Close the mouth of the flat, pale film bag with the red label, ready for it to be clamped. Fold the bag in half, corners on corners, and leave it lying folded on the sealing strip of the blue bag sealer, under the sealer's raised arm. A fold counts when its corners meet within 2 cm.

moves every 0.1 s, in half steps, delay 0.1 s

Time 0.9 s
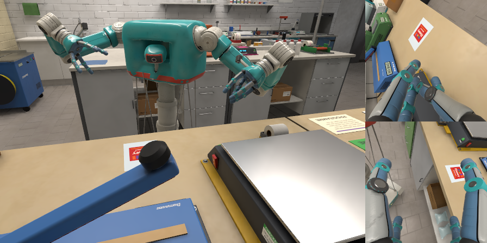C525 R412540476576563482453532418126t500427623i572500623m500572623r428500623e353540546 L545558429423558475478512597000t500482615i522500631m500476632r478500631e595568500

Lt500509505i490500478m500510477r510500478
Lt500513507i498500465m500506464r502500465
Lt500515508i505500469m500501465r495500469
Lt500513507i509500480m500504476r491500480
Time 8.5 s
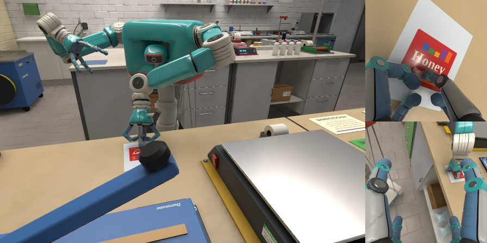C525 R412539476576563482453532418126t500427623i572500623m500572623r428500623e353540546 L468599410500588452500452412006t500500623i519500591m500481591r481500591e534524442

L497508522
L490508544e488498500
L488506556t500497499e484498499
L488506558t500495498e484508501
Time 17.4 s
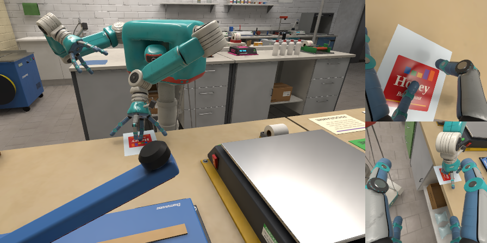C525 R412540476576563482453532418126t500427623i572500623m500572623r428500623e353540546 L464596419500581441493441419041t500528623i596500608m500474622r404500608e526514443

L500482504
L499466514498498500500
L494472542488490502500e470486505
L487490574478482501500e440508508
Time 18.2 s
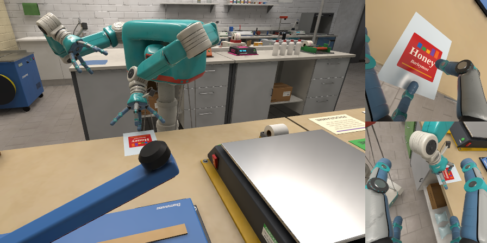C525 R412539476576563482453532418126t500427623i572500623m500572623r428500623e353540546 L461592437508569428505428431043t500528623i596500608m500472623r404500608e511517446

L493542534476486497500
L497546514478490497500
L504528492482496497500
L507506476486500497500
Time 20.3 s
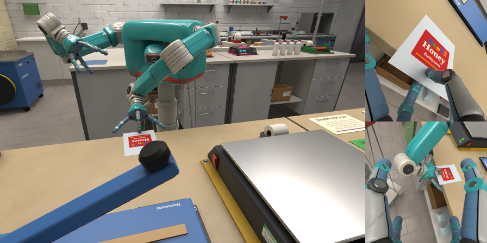C525 R412540476576563482453532418126t500427623i572500623m500572623r428500623e353540546 L461601439518548414510412453004t500507623i596500608m500489625r404500608e498530452

hold
hold
L500490500
L502482498502500500500
L502478498
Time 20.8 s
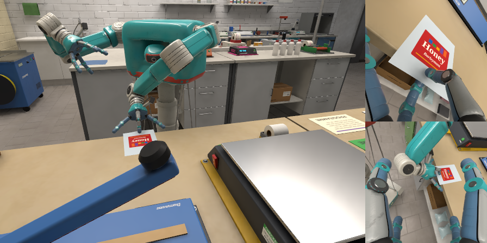C525 R412540476576563482453532418126t500427623i572500623m500572623r428500623e353540546 L461600439518548414510412453001t500507623i596500608m500492624r404500608e498530452

L502480498502500502500
hold
hold
hold
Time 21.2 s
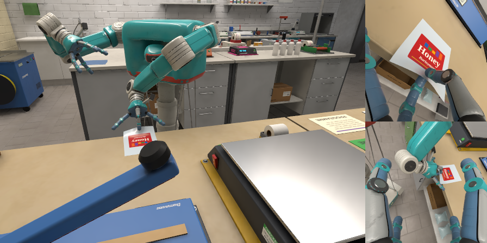C525 R412540476576563482453532418126t500427623i572500623m500572623r428500623e353540546 L461597439518550415511413452001t500507623i596500608m500493624r404500608e500527451

L500496502
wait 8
L502466500506500500500
L502436498510500500500e519446487
L502424498512500502500e527438485
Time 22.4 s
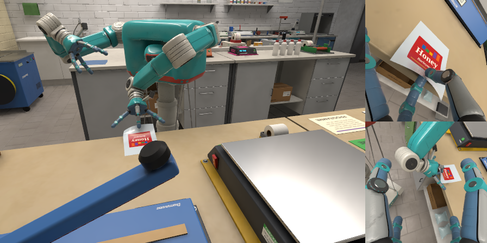C525 R412540476576563482453532418126t500427623i572500623m500572623r428500623e353540546 L461593438517552416511415449000t500507623i596500608m500493624r404500608e500525450

L502424498512500502500e529440487
L502426498512500502500e522436495
L502430500510500502500e516430501
L502436504508500502500e516436503
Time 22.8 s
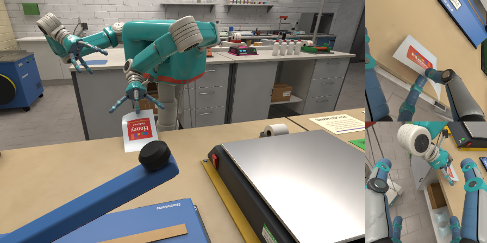C525 R412540476576563482453532418126t500427623i572500623m500572623r428500623e353540546 L461578438516559421512420442000t500507623i596500608m500493624r404500608e506511448

L500440506506500500500
L500442504506498500500
L500444504e514458505
L502466504502500500500e506466506
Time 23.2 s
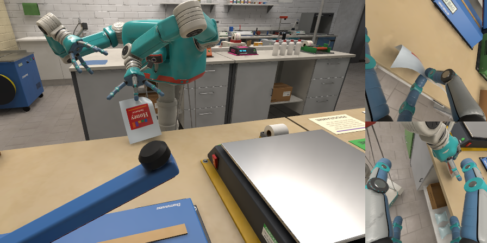C525 R412540476576563482453532418126t500427623i572500623m500572623r428500623e353540546 L461565438516563424513423438000t500507623i596500608m500493624r404500608e509500448

hold
hold
L500498500
hold
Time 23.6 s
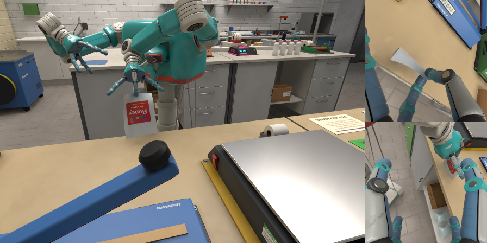C525 R412540476576563482453532418126t500427623i572500623m500572623r428500623e353540546 L461563439516564425513423438000t500507623i596500608m500493624r404500608e510495449

hold
hold
hold
hold
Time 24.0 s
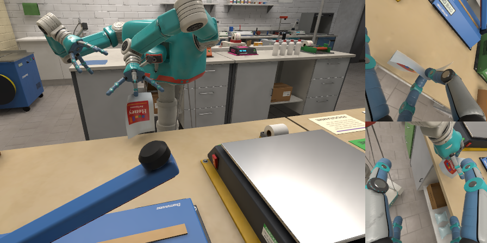C525 R412540476576563482453532418126t500427623i572500623m500572623r428500623e353540546 L461562439516564425513423438000t500507623i596500608m500493624r404500608e510495449

hold
hold
hold
L502498500504500502500
L504502492516500505500
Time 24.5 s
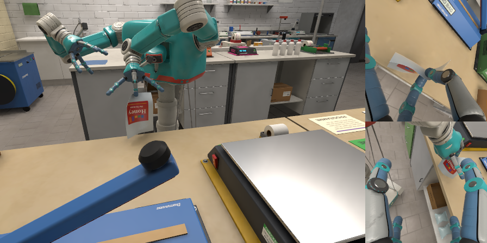C525 R412540476576563482453532418126t500427623i572500623m500572623r428500623e353540546 L461562439516564425513423437000t500507623i596500608m500493624r404500608e511495449

L507508482526500505500
L509510470522500505500
L509508464514500503500
L509508464510500502500
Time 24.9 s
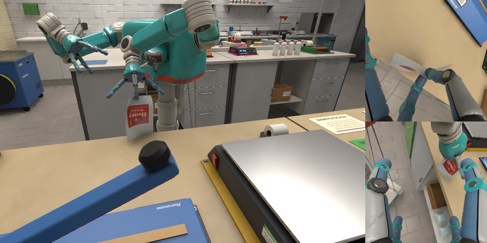C525 R412540476576563482453532418126t500427623i572500623m500572623r428500623e353540546 L462565435514574434515433427000t500507623i596500608m500493624r404500608e517496447

L511508464508500502500
L511510462
L511514464504500500500
L511516466
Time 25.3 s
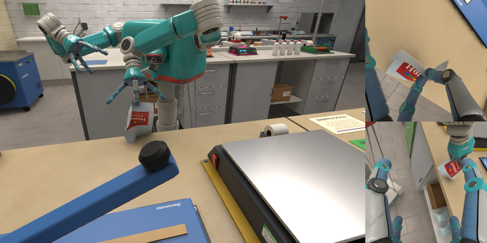C525 R412540476576563482453532418126t500427623i572500623m500572623r428500623e353540546 L464567427513578439516437424000t500507623i596500608m500493624r404500608e523498445

L509518466
L509522468498500500500
L509524470
L509526472496500500500
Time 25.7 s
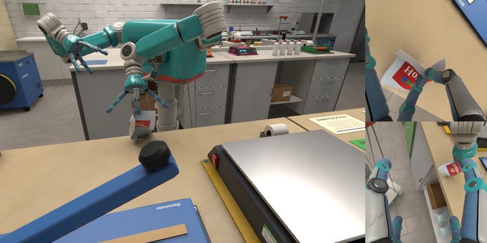C525 R412540476576563482453532418126t500427623i572500623m500572623r428500623e353540546 L466572419513579440516438423000t500507623i596500608m500493624r404500608e525501444

L509526474
L507526476496500500500e498514498
L507528478494500500500e496516498
L505528480492500500500e496518498
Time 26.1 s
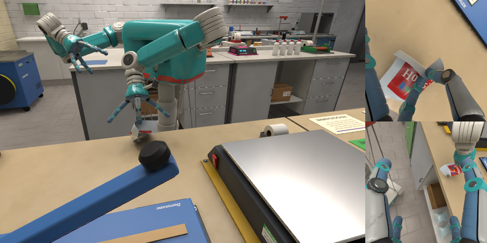C525 R412540476576563482453532418126t500427623i572500623m500572623r428500623e353540546 L468578413514577438516436424000t500507623i596500608m500493624r404500608e526505444

L505526484492502500500e494520498
L505526486492500498500e490518500
L504524488492500498500
L502514494494500500500
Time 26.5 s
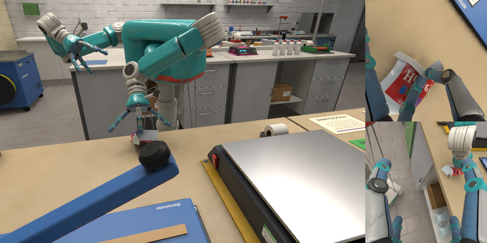C525 R412540476576563482453532418126t500427623i572500623m500572623r428500623e353541546 L469586408515573433515432429000t500507623i596500608m500493624r404500608e524510443

hold
hold
L502498502
hold
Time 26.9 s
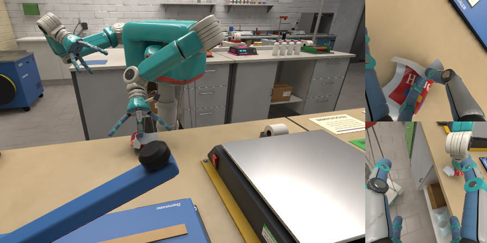C525 R412539476576563482453532418126t500427623i572500623m500572623r428500623e353540546 L469587408514572432515430430000t500507623i596500608m500493624r404500608e524510443

hold
hold
hold
hold
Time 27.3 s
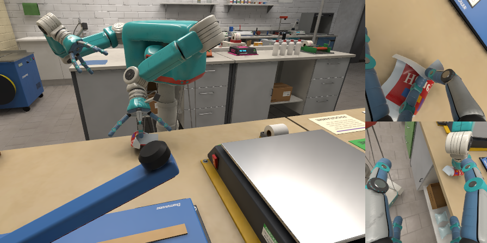C525 R412540476576563482453532418126t500427623i572500623m500572623r428500623e353540546 L469587408514572432515430430000t500507623i596500608m500493624r404500608e524510443

hold
hold
L500476506
L498456512
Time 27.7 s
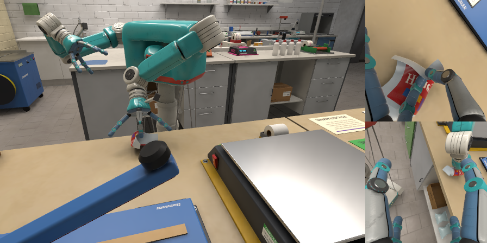C525 R412540476576563482453532418126t500427623i572500623m500572623r428500623e353540546 L469587408514572432515430430000t500507623i596500608m500493624r404500608e524510443

L497448514
L499450514
L498448512
L497446514502500500500
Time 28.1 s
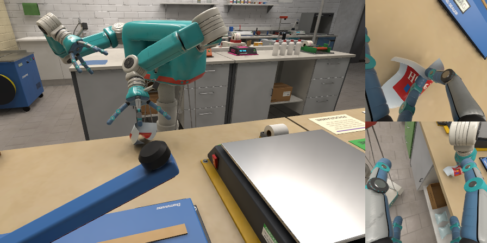C525 R412540476576563482453532418126t500427623i572500623m500572623r428500623e353540546 L469576410514572432515430430000t500507623i596500608m500493624r404500608e525505444

L497446516504500500500
L499446516e506466506
L497446516504500500500e506466506
L497450514e506470506
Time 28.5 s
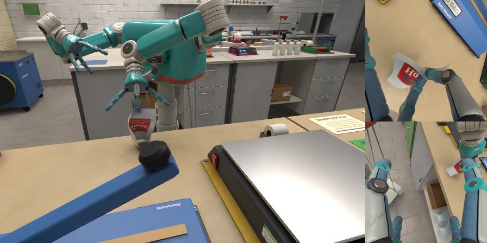C525 R412539476576563482453532418126t500427623i572500623m500572623r428500623e353540546 L468565413514573433515432428000t500507623i596500608m500493624r404500608e527498445

L500468508502500500500
L500486504
hold
hold
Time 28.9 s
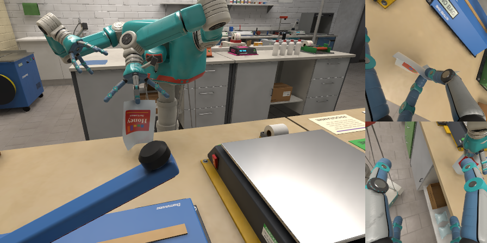C525 R412540476576563482453532418126t500427623i572500623m500572623r428500623e353540546 L467560414514574434515433427000t500507623i596500608m500493624r404500608e528494446

hold
hold
hold
hold
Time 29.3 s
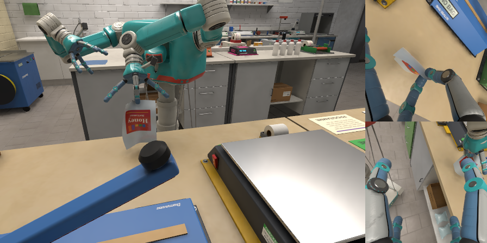C525 R412540476576563482453532418126t500427623i572500623m500572623r428500623e353540546 L467560414514574434515433427000t500507623i596500608m500493624r404500608e528494446

hold
hold
hold
hold
L497508516498500500500
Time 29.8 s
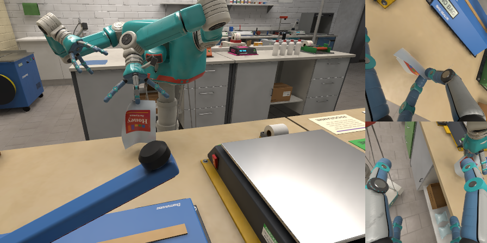C525 R412540476576563482453532418126t500427623i572500623m500572623r428500623e353540546 L467560414514574434515433427000t500507623i596500608m500493624r404500608e528494446

L493520532
L492526540498500500500
L492526540498500500500
L490530540498500500500
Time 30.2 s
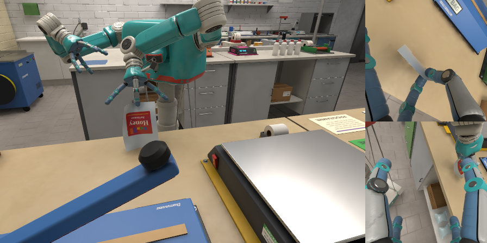C525 R412540476576563482453532418126t500427623i572500623m500572623r428500623e353540546 L466565421514573433515432428000t500507623i596500608m500493624r404500608e525496446

L491530538
L491530538498500500500
L492530540
L492532540498500498500
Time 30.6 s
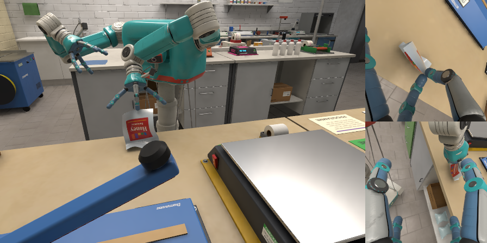C525 R412540476576563482453532418126t500427623i572500623m500572623r428500623e353540546 L464572429514572432515431429000t500507623i596500608m500493624r404500608e519500445

L490532540
L490530540500500500500
L490528542
L492528542e470516507
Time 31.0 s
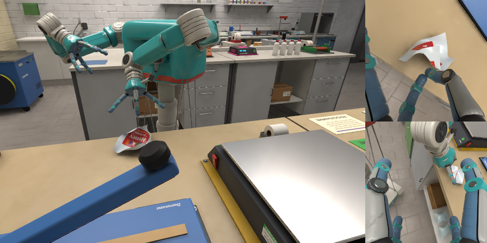C525 R412540476576563482453532418126t500427623i572500623m500572623r428500623e353540546 L461579437514572432515431429000t500507623i596500608m500493624r404500608e513506446

L490528540502500500500e468518509
L490524540
L491520538502500502500
L493518538
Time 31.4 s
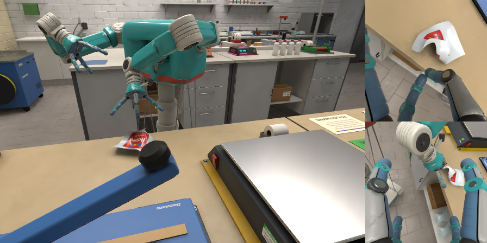C525 R412539476576563482453532418126t500427623i572500623m500572623r428500623e353540546 L459585446514573433515431429000t500507623i596500608m500493624r404500608e506510448

L493514536502500500500
L493514536
L493512534502500500500
L495506522
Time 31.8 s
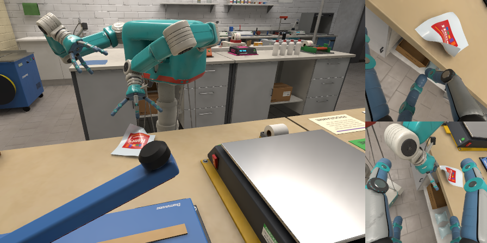C525 R412540476576563482453532418126t500427623i572500623m500572623r428500623e353540546 L457589454514574434515432428000t500507623i596500608m500493624r404500608e500515450

hold
hold
hold
hold
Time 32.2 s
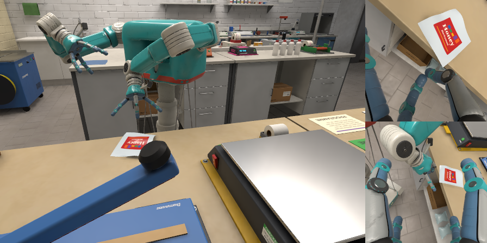C525 R412540476576563482453532418126t500427623i572500623m500572623r428500623e353540546 L457590455514574434515433428000t500507623i596500608m500493624r404500608e499516450

hold
hold
hold
Lt500505500m500494500
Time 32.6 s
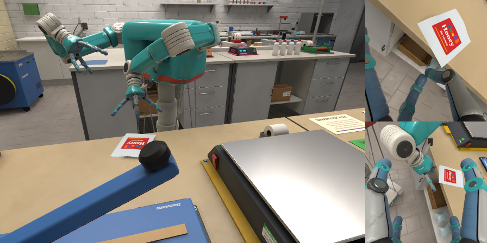C525 R412540476576563482453532418126t500427623i572500623m500572623r428500623e353540546 L457590455514574434515433428000t500507623i596500608m500493624r404500608e499516450

Lt500508499
Lt500508499m500494500
Lt500509499m500494500
Lt500512501m500494500
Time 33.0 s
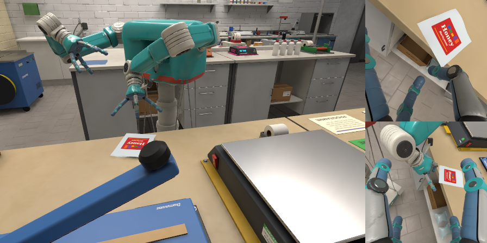C525 R412540476576563482453532418126t500427623i572500623m500572623r428500623e353540546 L457590455514574434515433428015t500516622i596500608m500487623r404500608e499516450

Lt500513501m500494500
Lt500509501m500494499
Lm500494499
Lm500493500
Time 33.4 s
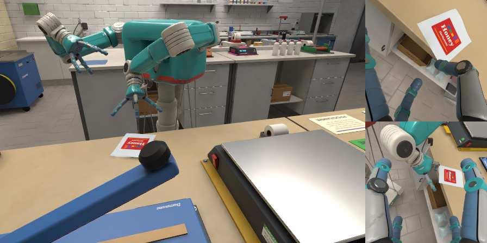C525 R412540476576563482453532418126t500427623i572500623m500572623r428500623e353540546 L457590455514574434515433428033t500527623i596500608m500481623r404500608e499516450

Lm500491501
hold
hold
Lm500498500
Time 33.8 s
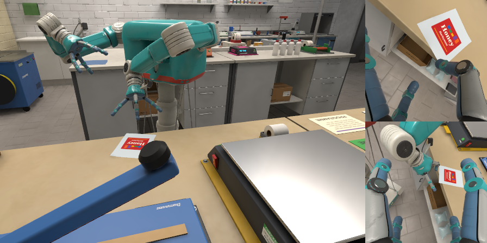C525 R412540476576563482453532418126t500427623i572500623m500572623r428500623e353540546 L457590455514574434515433428042t500528623i596500608m500473623r404500608e499516450

L505496482502504500500
L508492448504512500500
L511490422506518498500
L513490416506520498500
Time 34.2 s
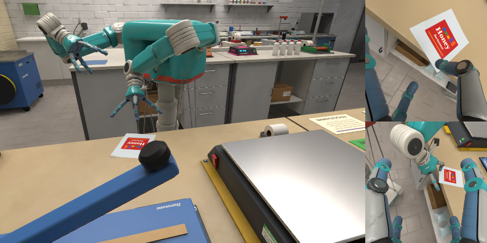C525 R412540476576563482453532418126t500427623i572500623m500572623r428500623e353540546 L458589447510575435511434425043t500528623i596500608m500472623r404500608e504514448

L513490416506518498500
L511492418506518500500e557478488
L511500424506516500500
L511510434506508500500
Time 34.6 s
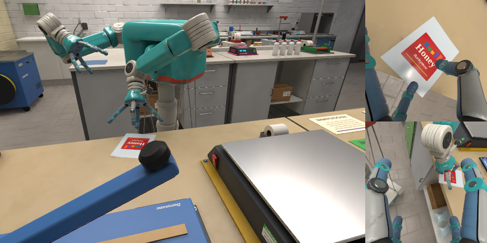C525 R412540476576563482453532418126t500427623i572500623m500572623r428500623e353540546 L460588429502578438499438422043t500528623i596500608m500472623r404500608e517509445

L510520450506502500500
L507522464
L505520480502500500500
L502518494
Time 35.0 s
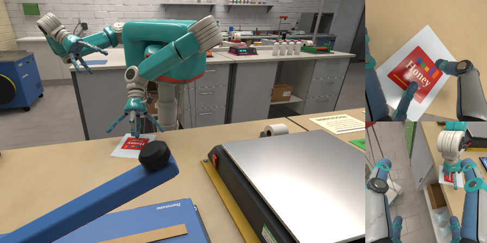C525 R412540476576563482453532418126t500427623i572500623m500572623r428500623e353540546 L462593419501580441497441420043t500528623i596500608m500472623r404500608e522511443

L502514500
hold
hold
hold
L497498514
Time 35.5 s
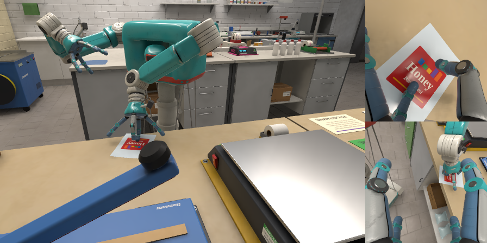C525 R412539476576563482453532418126t500427623i572500623m500572623r428500623e353540546 L462596418501581441497441419042t500528623i596500608m500473623r404500608e522513443

L495498524
L493498530
L495498526
L497498518
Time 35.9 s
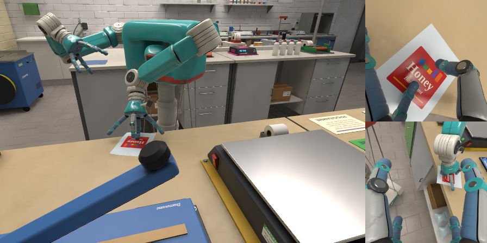C525 R412540476576563482453532418126t500427623i572500623m500572623r428500623e353540546 L461596422501581441497441419041t500528623i596500608m500474622r404500608e521513443

hold
hold
hold
L500478510496500500500e496482502
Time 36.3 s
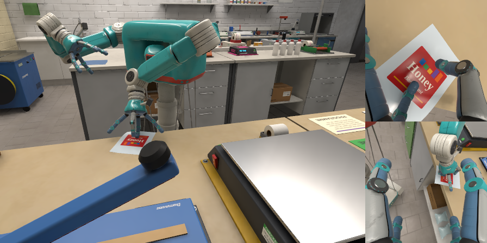C525 R412540476576563482453532418126t500427623i572500623m500572623r428500623e353540546 L460596424501581441497441419041t500528623i596500608m500474622r404500608e520514444

L501464524492502500500
L502474558482504499500
L505498588472506499500
L504516596466508499500
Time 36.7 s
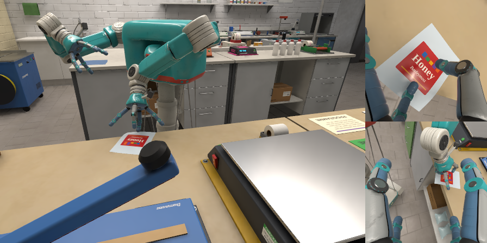C525 R412540476576563482453532418126t500427623i572500623m500572623r428500623e353540546 L461591433500575434496434425043t500528623i596500608m500472623r404500608e518511444

L505528582466508499500
L504542550468508499500e433558525
L501548516472508499500e449554524
L501532486480504499500
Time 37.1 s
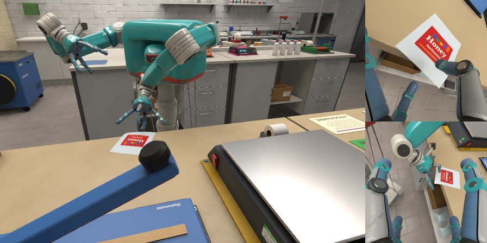C525 R412539476576563482453532418126t500427623i572500623m500572623r428500623e353540546 L461598447496557418491418444043t500528623i596500608m500472623r404500608e503521448

L499510470486500499500
L499494468492500500500
L499492476496500500500
L499492486
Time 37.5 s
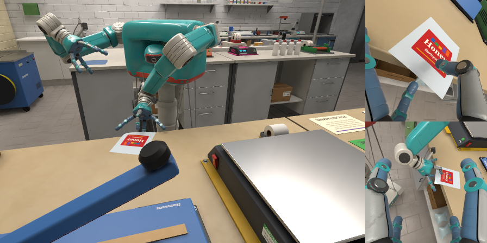C525 R412540476576563482453532418126t500427623i572500623m500572623r428500623e353540546 L461601441495549413490413452043t500528623i596500608m500472623r404500608e501525450

hold
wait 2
Lt500492502m500506501
hold
Lt500492502m500506501
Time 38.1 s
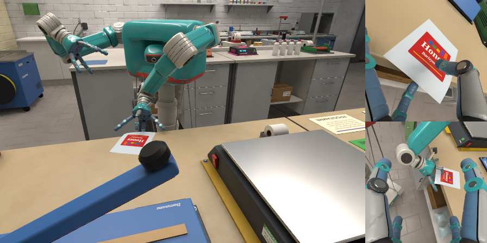C525 R412540476576563482453532418126t500427623i572500623m500572623r428500623e353540546 L461601439495549413490413452041t500527624i596500608m500472623r404500608e501524450

Lt500489500m500506501
Lt500487498m500506501
Lt500489498m500506501
Lt500493498m500506500
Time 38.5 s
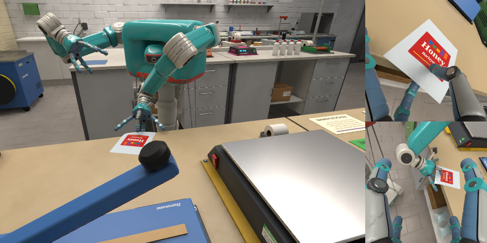C525 R412540476576563482453532418126t500427623i572500623m500572623r428500623e353540546 L461601439495549413490413452020t500513625i596500608m500480625r404500608e501524450

Lm500507500
Lm500508498
Lm500509498
hold
